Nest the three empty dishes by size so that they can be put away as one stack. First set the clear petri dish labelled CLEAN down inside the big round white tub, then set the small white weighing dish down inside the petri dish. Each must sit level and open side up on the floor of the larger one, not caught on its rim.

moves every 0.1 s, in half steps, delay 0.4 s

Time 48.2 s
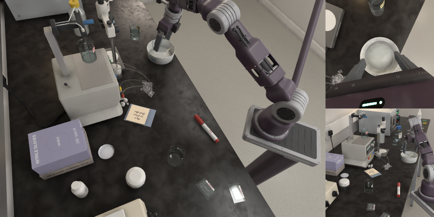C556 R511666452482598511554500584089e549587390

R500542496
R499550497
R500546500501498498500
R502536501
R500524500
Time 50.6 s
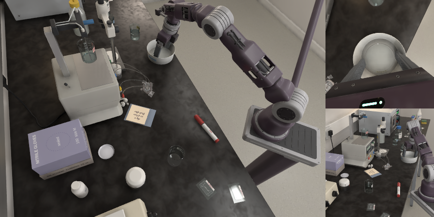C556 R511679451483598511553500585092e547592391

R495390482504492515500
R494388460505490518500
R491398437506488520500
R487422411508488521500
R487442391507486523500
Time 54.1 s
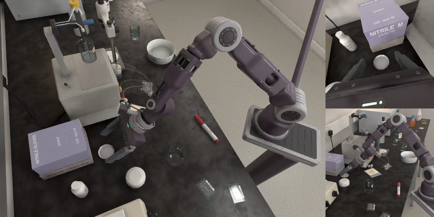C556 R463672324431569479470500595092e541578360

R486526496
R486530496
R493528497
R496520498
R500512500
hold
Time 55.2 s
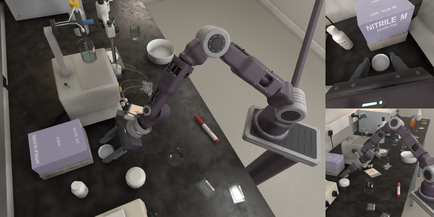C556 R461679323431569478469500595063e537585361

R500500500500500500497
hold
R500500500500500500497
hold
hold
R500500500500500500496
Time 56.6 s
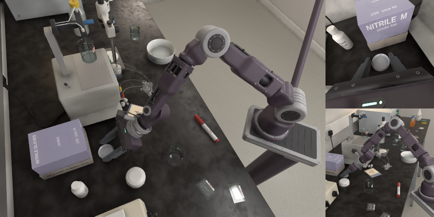C556 R461679323431569478469500595056e537585361

R507440505
R509418508
R515400515
R523390523
R533392539
R545402552500502500500
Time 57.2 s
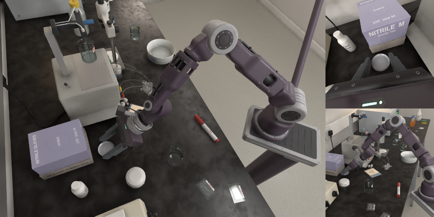C556 R462672324431569478470500595056e540580359

R556422571500506500500
R563442585500512500500
R569466596501518498500
R570486599501520498500e563472552
R570498605501520498500
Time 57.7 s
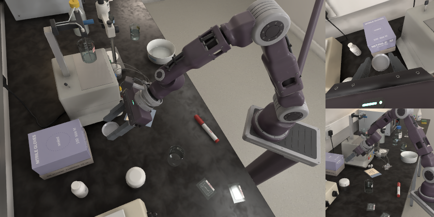C556 R470647334431569479471500596056e560558348

R565504610501520498500
R560506612501520498500
R557506614501522498500
R550506616500522500500
R544506618500522500500
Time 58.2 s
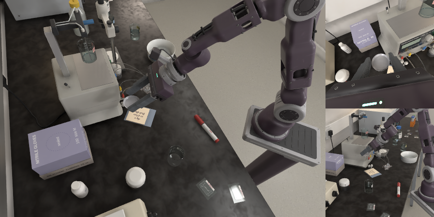C556 R484642354428569488484500599056e573551357

R538504622500520500500
R533504624501522498500
R529504624501522498500
R525504622501522498500
R521504625502522501500
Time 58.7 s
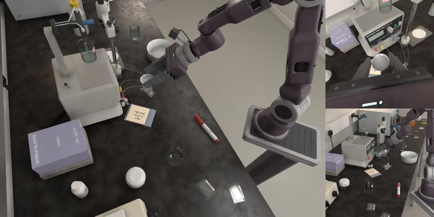C556 R497643384428569501502500600056e583550370

R518504624502522501500
R515504625502522501500
R515504625500522500500
R515512625502522501500
R515522620502522501500
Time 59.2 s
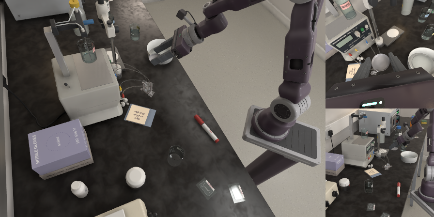C556 R502643409429569512517501599056e583552375

R515542616502522501500
R513560604500522500500
R508574576500520500500e495554570
R506580551503518499500e505554568
R502568525502512501500
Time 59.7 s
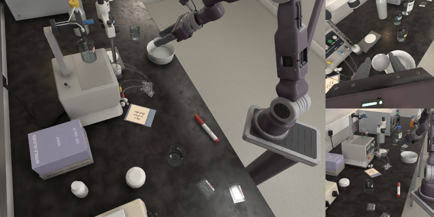C556 R506647438432569523533501594056e580558385

R501552512
R501526503500502500500
hold
hold
hold
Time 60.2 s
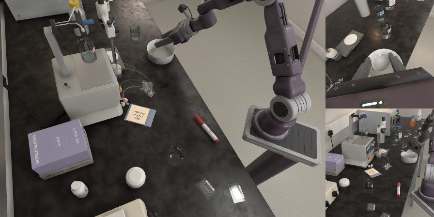C556 R508664452436569533545500589056e580572402

R500512496492500503500
R501524494486500507500
R501536494478500510500
R500540496477500512500
R499538497483500510500
R501530498
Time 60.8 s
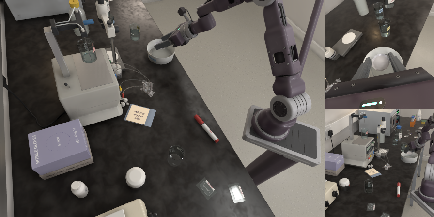C556 R508665452436569532546501589056e580573403

R499522497497500501500
R500520500
hold
R500506500
hold
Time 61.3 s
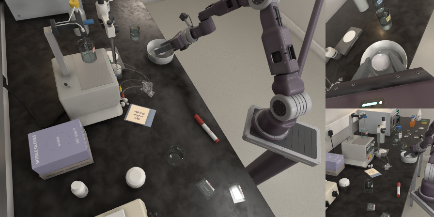C556 R508673451430568523545517588056e583580410

hold
hold
R500500500500500500510
R500500500500500500504
hold
hold
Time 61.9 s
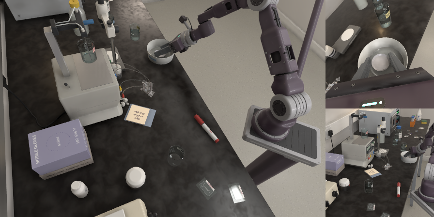C556 R508676451431569523545517588056e583582412

hold
R500500500500500500497
hold
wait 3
R500500500500500500497
hold
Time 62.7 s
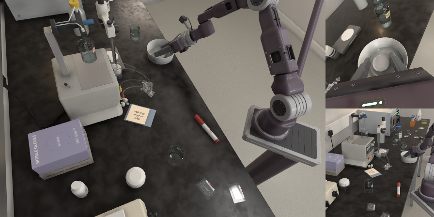C556 R508676451431569523545517588060e583582412

hold
R500490500
R500478500
R502464501508500497500
R503458503517500492500
R503458503523500488500
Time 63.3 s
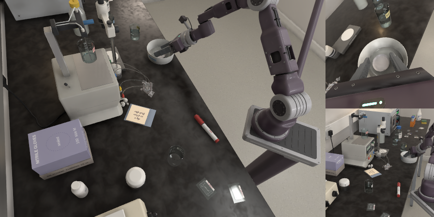C556 R508676451431569523545517588060e583582412

R500464504523500488500
R501478503
R499490502508500497500
R500498500
hold
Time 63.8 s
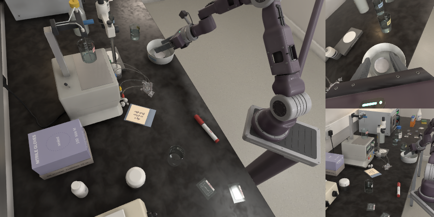C556 R508669451434569528546508589060e581576406

hold
R505488498499500502540
R509472495501500503540
R517446492503500503540
R522428490502500505540
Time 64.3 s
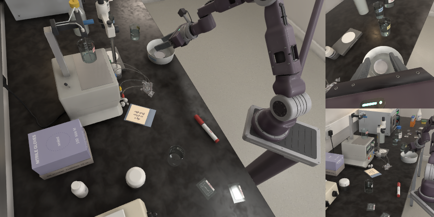C556 R508666452436569533546500589060e581573404

R525418487502500505540
R525420487501500507530
R520436489502500505500
R514458493
R506478496502500501500
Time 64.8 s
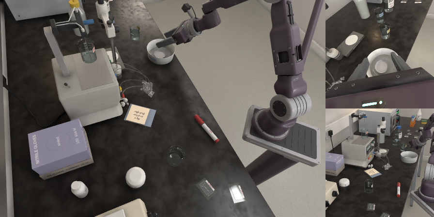C556 R512655450434567534546500589091e585565397

hold
hold
hold
hold
hold
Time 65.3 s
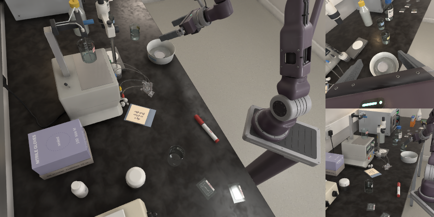C556 R515644448432565535546500589110e588559390

hold
hold
hold
hold
hold
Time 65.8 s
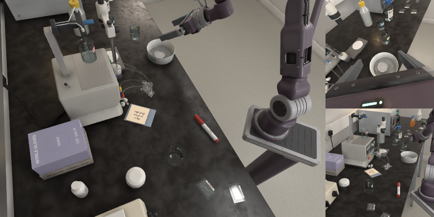C556 R515644448432564535546500589110e588559390

hold
hold
hold
hold
hold
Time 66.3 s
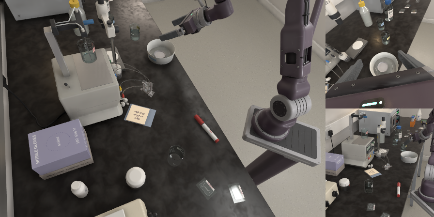C556 R515644448432565535546500589110e588559390

done
